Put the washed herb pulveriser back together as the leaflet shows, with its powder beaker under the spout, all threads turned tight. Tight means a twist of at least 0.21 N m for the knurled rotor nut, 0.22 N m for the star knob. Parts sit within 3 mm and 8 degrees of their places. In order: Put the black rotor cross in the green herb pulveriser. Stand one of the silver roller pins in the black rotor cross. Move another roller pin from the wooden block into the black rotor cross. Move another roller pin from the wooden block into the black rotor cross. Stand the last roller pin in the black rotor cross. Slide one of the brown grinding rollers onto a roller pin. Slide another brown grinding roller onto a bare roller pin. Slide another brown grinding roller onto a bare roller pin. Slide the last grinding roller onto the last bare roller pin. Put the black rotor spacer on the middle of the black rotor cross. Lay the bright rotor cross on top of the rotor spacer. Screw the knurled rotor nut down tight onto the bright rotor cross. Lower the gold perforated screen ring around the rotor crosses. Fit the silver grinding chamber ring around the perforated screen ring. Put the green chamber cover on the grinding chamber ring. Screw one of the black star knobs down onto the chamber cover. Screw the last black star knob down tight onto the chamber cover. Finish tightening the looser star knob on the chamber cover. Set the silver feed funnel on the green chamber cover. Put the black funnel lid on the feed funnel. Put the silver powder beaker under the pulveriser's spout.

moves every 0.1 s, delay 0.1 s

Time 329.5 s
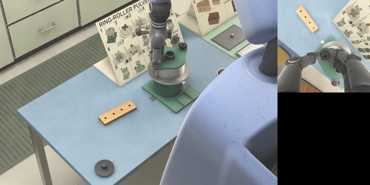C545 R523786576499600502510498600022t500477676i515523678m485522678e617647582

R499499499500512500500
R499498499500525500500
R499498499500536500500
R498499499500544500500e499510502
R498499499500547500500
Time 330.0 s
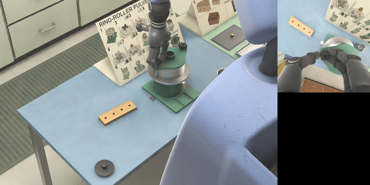C545 R523786577500600502549498587022t500477676i515523678m485522678e618649583

R498498499500548500500
R499498500500548500500e501512502
R499499500500548499500
R499499500500548499500
R499498500500548500500e505512502
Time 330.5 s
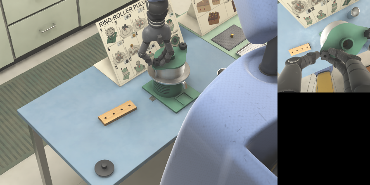C545 R522786577502600501597498523022t500477676i515523678m485522678e618654584

R500498500501548500500
R500499500501548500500e503510501
R500499500500549500500
R501498499500549500500
R501498499500548500500e508511501
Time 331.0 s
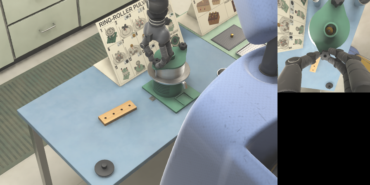C545 R523786578502600499571498430022t500477676i515523678m485522678e620660584

R501499499500548500500
R501499499500548500500
R501498499500548500500e506509500
R501499498500548500500
R501499498500548500500
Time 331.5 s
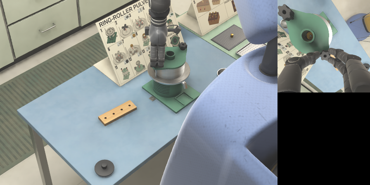C545 R524786578500600498488498401022t500477676i515523678m485522678e624665585

R501498498500548500500
R501499498500548500500e506509500
R500499497500548500500
R500498497500547500500
R500498497500546500500e503508499
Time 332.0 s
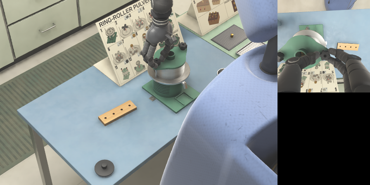C545 R524786578498600498414498448022t500477676i515523678m485522678e628670585

R499499497500545500500
R499498497500546500500
R499498497500546500500e502508500
R499499497500546500500
R499499497500546500500e501506500
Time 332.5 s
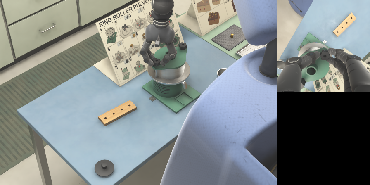C545 R524786577498600500403498524022t500477676i515522678m485522678e629674585

R499498497500546500500
R498499498500546500500
R498498498500535500500
R499498498500517500500
hold
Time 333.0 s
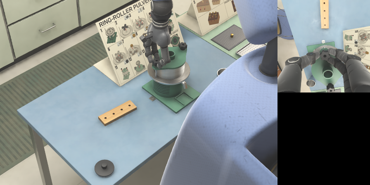C545 R524786577498600501450498587022t500477676i515522678m485522678e629677585

hold
R499499499500498499500t500509497i500494498m500494498e496493500
R499499499499497498500t500503499i500498499m500498499e494488501
R499498499499496498500t500499500i500501500m500501500
R500499499500493499500t500498500i500502500m500502500
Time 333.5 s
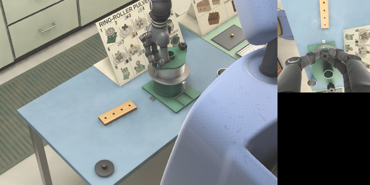C545 R524786577500600500451500587024t500476676i515523678m485522678e627675585

R500499499500484500500t500497500i500503500m500504500
R500499499500475500500t500496500i500504500m500505500
R500499499500465500500t500492500i500507500m500508500e500494500
R499498498500457500500t500494500
R499498498500453500500
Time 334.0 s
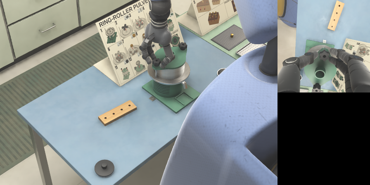C545 R524786577500600500423500563034t500471677i515528678m485527678e626673585

R500499498500452500500e501495500
R501499499500453500500
R501498499501453500500
R500498499500453500500e501494500
R500498500500454500500
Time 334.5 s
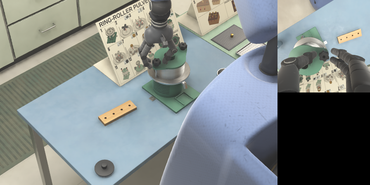C545 R524786577500600500405500470042t500467677i515532678m485532678e626669585

R500498500500454500500e498492499
R501499499500454500500
R500498499500454500500
R500498500500454500500e497493499
R500499500501454500500
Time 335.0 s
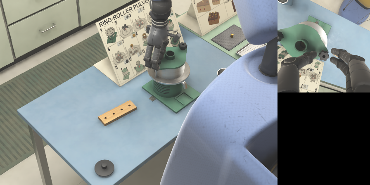C545 R524786577500600500454500411042t500467677i515532678m485532678e625665585

R499498500501453500500
R499498499500453500500e497494500
R499499499500453500500
R499499499500452500500e496491499
R499500499500452499500
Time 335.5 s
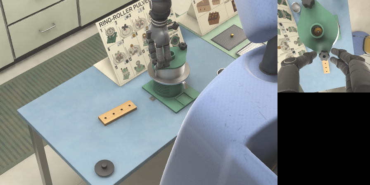C545 R524786578500600500548500412042t500467677i515532678m485532678e623660584

R498497499500452500500
R499498499500452500500e497492499
R499498499500451500500
R498498498500451500500
R499499497500452500500e497491499
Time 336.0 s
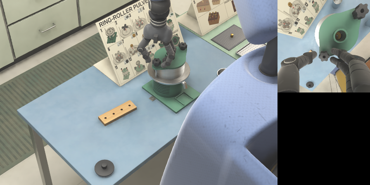C545 R523786578500600500599500486042t500467677i515532678m485532678e620655584

R499499498500452500500
R499498498500451500500
R499499498500457500500e498492499
R499498498500476500500
hold
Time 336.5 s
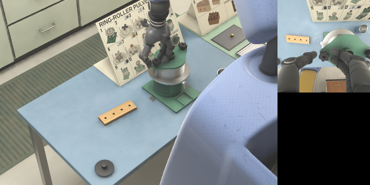C545 R523786578500600500579500561042t500467677i515532678m485532678e618650583

hold
hold
hold
Rt500505500i500495500m500496500
hold
Rt500505500i500495500
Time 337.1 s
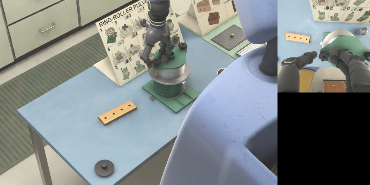C545 R523786578501600500575500566041t500468677i515531678m485531678e617649583

Rt500505500i500495500m500496500
Rt500505500i500495500m500496500
Rt500505500i500495500m500496500
Rt500499500i500495500m500496500
Rt500499500i500495500m500496501
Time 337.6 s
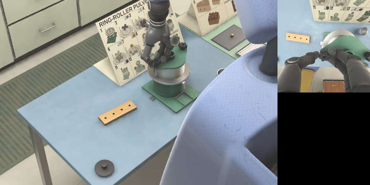C545 R523786578500600500575500566026t500475677i515523678m485525678e617649583

Ri500495500m500501500
Ri500495500
Ri500495500
Rt500501500i500499500m500499500
Rt500505499i500498499m500496500
Rt500507498i500497498m500495499
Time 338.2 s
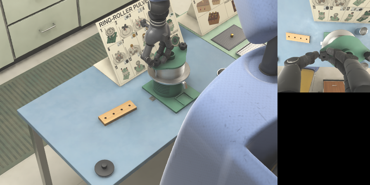C545 R523786578501600500576500566025t500474677i515517679m485525678e617649583

R500498498500503500500i500496498
R500498499500514500500t500507498i500495498m500495499
R500498499500526500500t500507497i500494498m500494498
R500498499500537500500
R500498499500545500500t500507497m500493497e507511502
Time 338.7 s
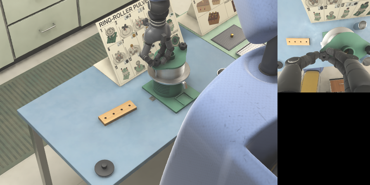C545 R523786578501600500587500549021t500476676i515516678m485524678e618651583

R501498498500548500500t500508497i500494497m500491497
R501498498500548500500t500509497i500493497m500490497e505510501
R500498498500548500500
R500498498500548500500
R500498498500548500500m500490497e507513502
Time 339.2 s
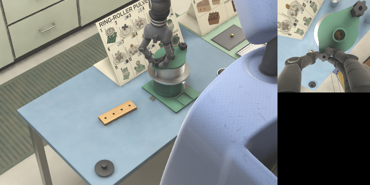C545 R523786578500600499593500463019t500477676i515515677m485523678e621656584

R500498498500548500500
R500498497500548500500e506511501
R500498497500548500500
R499498497500549500500e505510501
R499498497500549500500
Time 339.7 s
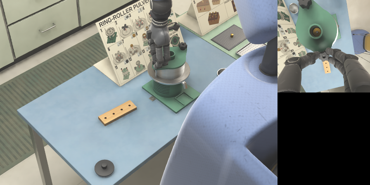C545 R524786578499600499536499407019t500477676i515515677m485523678e625662584

R499498498500548500500e502509500
R499498498500548500500
R499498498500548500500
R499498498500548500500e503508501
R498498498500548500500
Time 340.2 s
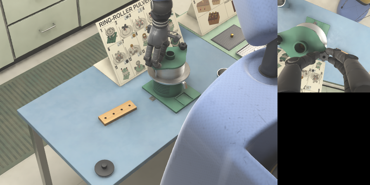C545 R524786577499600500440499420019t500477676i515515677m485523678e626667584

R498498498500548500500
R498498498500549500500e504509501
R498498499500549500500
R498498499500548500500e500507500
R499498499500548500500
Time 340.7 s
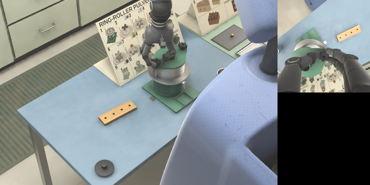C545 R524787577499600500400499499019t500477676i515514677m485523678e626671585

R499498499500548500500
R499498499500548500500e500508500
R499498499500548500500
R499498499500543500500e500507500
R500498499500524500500
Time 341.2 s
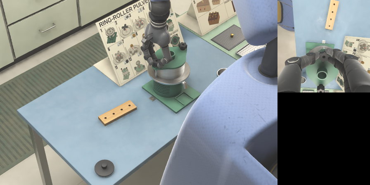C545 R523787577500600501431499572019t500477676i515514677m485523678e626674585

R500498499501507500500
hold
hold
R500498498499499500500t500506498i500497499m500493498e501495500
R501498498499497500500t500501500i500499500m500498500e502491500
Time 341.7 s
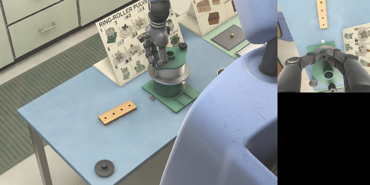C545 R523787577500600501456499590019t500477676i515514677m485523678e626675585

R501498498499495500500t500499500i500501500m500501500
R501498498500492500500t500498500i500502500m500502500
R501498499500484500500t500496500i500503500m500503500
R501498499500475500500t500494500i500507500m500505500
R500498498500465500500t500490500i500515500m500507500e501495500
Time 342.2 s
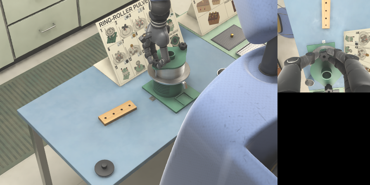C545 R523786577500600500443500582025t500474676i515518678m485525678e626672585

R500499498500456500500t500493500i500516500m500505500
R501499498501453500500t500497500i500509500e501493500
R501498499501452500500i500502500
R501498499500452500500
R501499499500453500500e500494499
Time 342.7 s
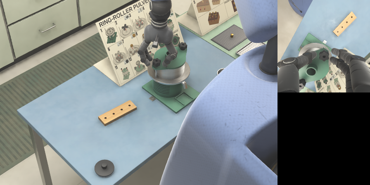C545 R524786577500600500401500517043t500466676i515533678m485531678e626668585

R500498500500453500500
R500498499500452500500e498492499
R500498499500452500500
R501499499501452500500
R500498500501452500500e500494500
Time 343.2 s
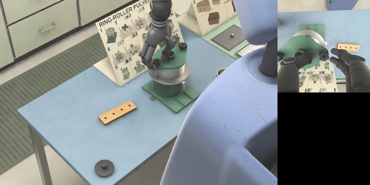C545 R524786577500600500426500433043t500466676i515532678m485531678e625664584

R500498500500453500500
R499499500500453500500e496490499
R499500499500452500500
R499498499500452500500
R500498499501453500500e497492499
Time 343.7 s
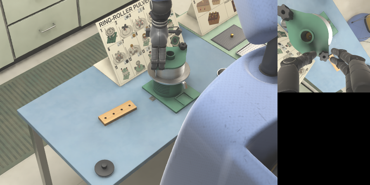C545 R524787578500600500499500400043t500466676i515532678m485531678e623659584

R499498499501453500500
R498498499500452500500
R499499499500452500500e497493499
R499499499500452500500
R499498498500452500500e496491499
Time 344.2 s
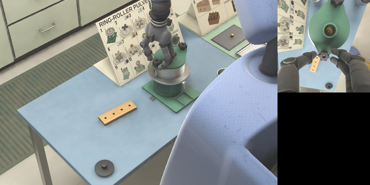C545 R524786578500600500578500438043t500466676i515532678m485531678e621654583

R498498498500453501500
R499498498500453501500e496491498
R499498498500452500500
R499498498501452500500
R499499497500453500500e493490498
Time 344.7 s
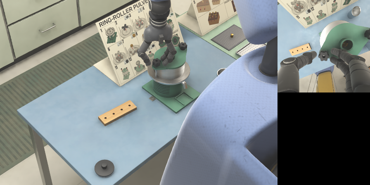C545 R523786578500600500595500532043t500466676i515532678m485531678e618648582

R500499497500453500500
R499498498500456500500
R500498498500472500500
hold
hold
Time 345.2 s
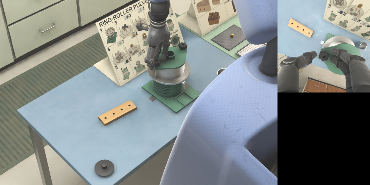C545 R523786577500600500547500588043t500466676i515532678m485531678e615643581

hold
hold
Rt500504500i500496500m500495500
hold
Rt500504500i500496500m500495500
Rt500504500i500496500m500495500
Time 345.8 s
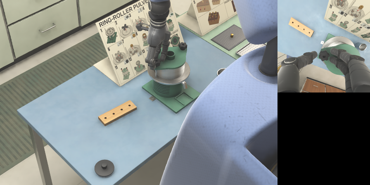C545 R523786577500600500544500590037t500469676i515529678m485528678e615643581

Rt500504500i500496500m500495500
Rt500504500i500496500m500495500
Rt500504500i500496500m500495500
Rt500504501i500496501m500500499
Rt500499500i500496500m500500499
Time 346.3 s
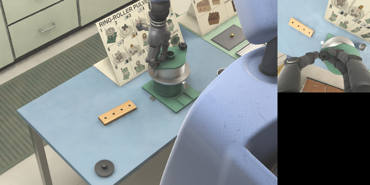C545 R523786577500600500544500590027t500474676i515524678m485523679e615643581

Ri500495500
Ri500495500
Ri500495500m500500501
Ri500495500
Ri500499500m500499500
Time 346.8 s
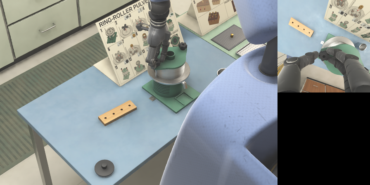C545 R523786578500600500544500590025t500473676i515517679m485524679e615643581

Rt500504499i500497499m500497499
Rt500506498i500496498m500496498
R500499498500506500500e503509502
R500499498500517500500i500495498m500496499e511522505
R500499499500529500500t500505499i500494498m500494499
R501499499500540500500t500506499m500492498
R500499499500547500500t500507498i500494497
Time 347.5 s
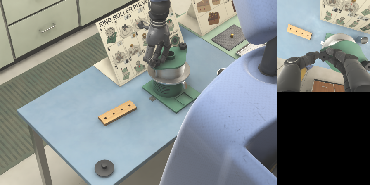C545 R523786578500600500565501576021t500476675i515516678m485523678e618649583

R501499499500549500500t500508497i500493497m500491497e506513502
R501499498500549500500t500508497
R501499498500548500500t500509497i500492498m500490497
R501499498500548500500e506512502
R501499498500549500500
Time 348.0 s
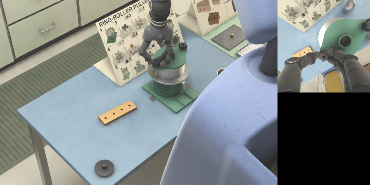C545 R523787578499600500600501496019t500477675i515515677m485523678e622656584

R500499498500548500500e503507501
R500499498500545500500e501502500
R500499498500545500500
R500499498500547500500e504510501
R500499498500548500500
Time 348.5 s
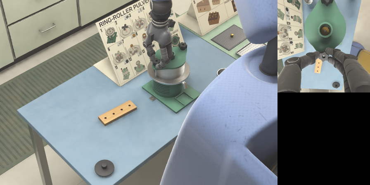C545 R524787578499600500560501420019t500477676i515514678m485523678e623658584

R500499497500548500500e504509501
R500499498500548500500
R499499498500548500500
R499499498500548500500e502510501
R499499498500548500500
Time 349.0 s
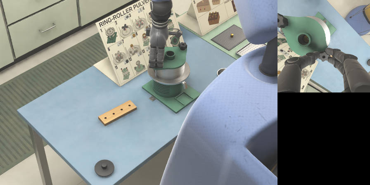C545 R524787577500600500474500403019t500477676i515514678m485523678e625663584

R499499498500549500500e503510501
R499499498500549500500
R499499498500548500500e501507500
R499499498500548500500
R499499498500548500500
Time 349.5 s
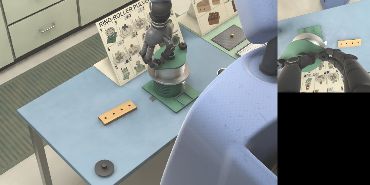C545 R524787577500600500407500462019t500477676i515514678m485523678e625667585

R499499499500549500500e502510501
R499499499500549500500
R499499499500548500500e503508501
R499499499500548500500
R499499499500548500500e502509500
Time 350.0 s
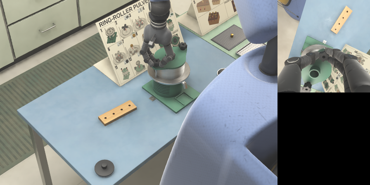C545 R523787577500600500410500543019t500477676i515514678m485522678e625672585

R500499499500541500500
R500499498500522500500
hold
hold
Rt500508498i500495498m500491498e500495500
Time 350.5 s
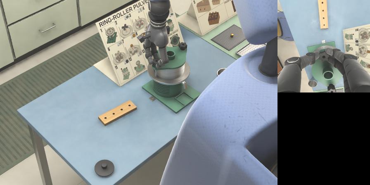C545 R523787577500600500454500589019t500477676i515514678m485523678e626674585

R501499498500498500500t500503499i500498499m500496499e501490500
R501499497501495500500t500499500i500501500m500501500
R501499498501492500500t500498500i500501500m500502500
R501499498500484500500t500497500i500502500m500503500
R501499498500475500500t500496500i500503500m500503500
